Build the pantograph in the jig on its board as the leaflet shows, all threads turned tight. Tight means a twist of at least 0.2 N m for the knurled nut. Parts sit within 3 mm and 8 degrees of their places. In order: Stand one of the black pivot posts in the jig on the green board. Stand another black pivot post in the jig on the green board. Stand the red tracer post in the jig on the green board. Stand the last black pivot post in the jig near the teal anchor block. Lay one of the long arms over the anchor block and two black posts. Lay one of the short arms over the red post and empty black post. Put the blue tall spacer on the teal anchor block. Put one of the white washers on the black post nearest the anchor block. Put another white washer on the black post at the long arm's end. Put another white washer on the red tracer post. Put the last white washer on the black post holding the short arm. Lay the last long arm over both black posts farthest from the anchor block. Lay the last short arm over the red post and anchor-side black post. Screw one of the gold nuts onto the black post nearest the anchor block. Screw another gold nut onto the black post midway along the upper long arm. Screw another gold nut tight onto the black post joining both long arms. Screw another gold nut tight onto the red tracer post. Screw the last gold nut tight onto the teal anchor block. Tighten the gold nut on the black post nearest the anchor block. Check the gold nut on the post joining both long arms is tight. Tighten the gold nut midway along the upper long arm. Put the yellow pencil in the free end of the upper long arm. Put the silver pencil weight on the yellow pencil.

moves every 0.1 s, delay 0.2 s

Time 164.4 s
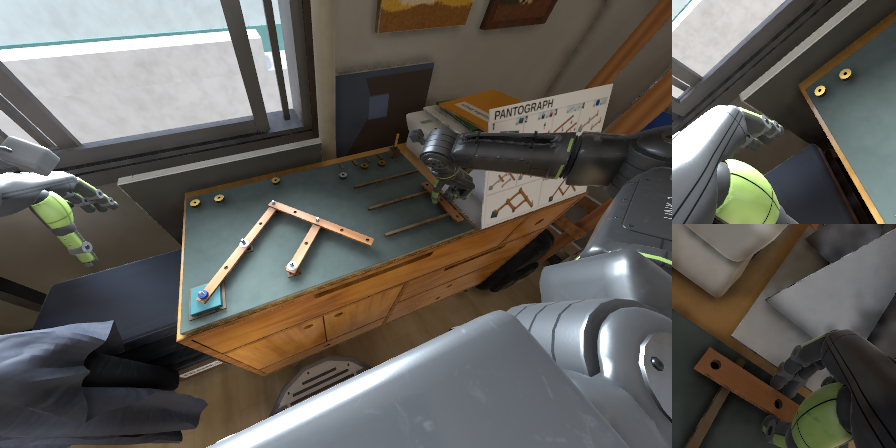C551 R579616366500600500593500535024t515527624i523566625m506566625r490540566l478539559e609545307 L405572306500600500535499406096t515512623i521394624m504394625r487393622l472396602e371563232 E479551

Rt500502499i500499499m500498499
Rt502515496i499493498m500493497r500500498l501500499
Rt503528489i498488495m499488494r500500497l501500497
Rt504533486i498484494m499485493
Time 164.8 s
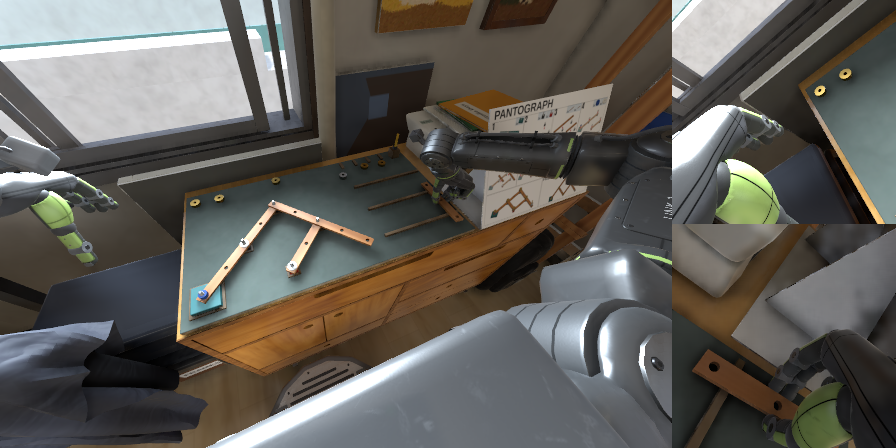C551 R579616366500600500593500536019t515528624i524563625m506563625r490540566l478539559e609545307 L405572306500600500535499406096t515512623i521394624m504394625r487393622l472396602e371563233 E479551

Rr500500497
Ri498483494m499484493r500500497l501501498
Ri497483494l501501498
Rr500500497l501501498
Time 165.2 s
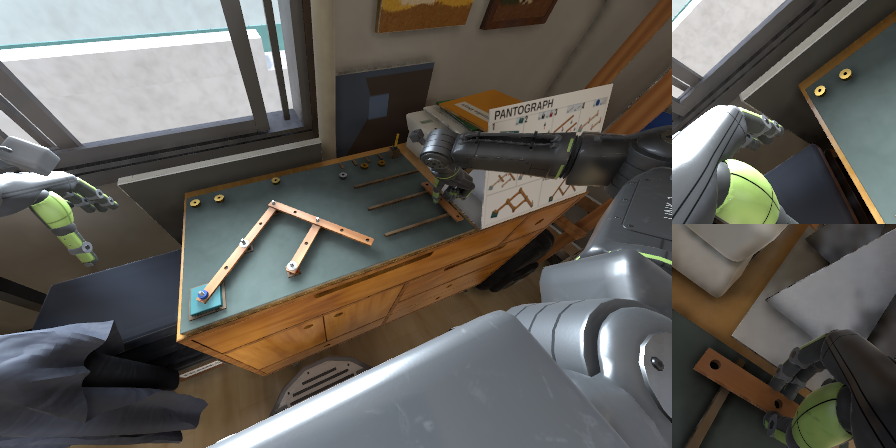C551 R579616366500600499593500535016t515531624i524562625m506562625r490540563l479539556e609545307 L405572306500600500535499406096t515512623i521394624m504394625r487393622l472396602e371563232 E479551

Rl500500498
Rm499484492r500501498l501498500
hold
hold
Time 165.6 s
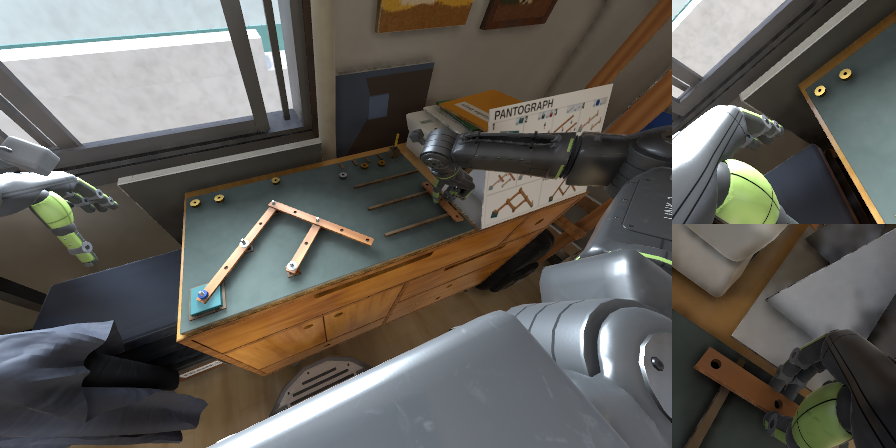C551 R579616366500600500593500535016t515531624i524562625m506562625r490540560l479540554e609545307 L405572306500600500535499406096t515512623i521394624m504394625r487393622l472396602e371563232 E479551

Rr500500499
hold
Rt503531487
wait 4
R496492497
R490485495500498500500
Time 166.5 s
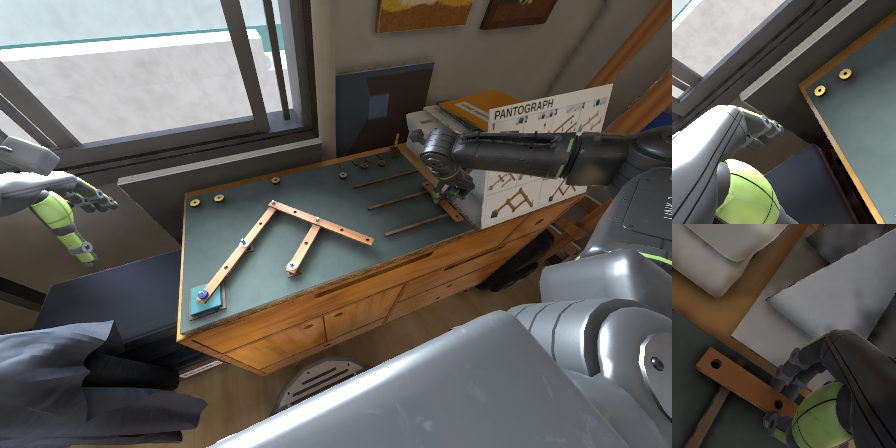C551 R579616366500600500593500535016t515531624i524562625m505562625r490540559l479538554e609545307 L405572306500600500535499406096t515512623i521394624m504394625r487393622l472396602e371563232 E479551

R476485490500495500500
R463489484500493500500
R456491481500492500500e484492515
R453491480500492500500e481489517
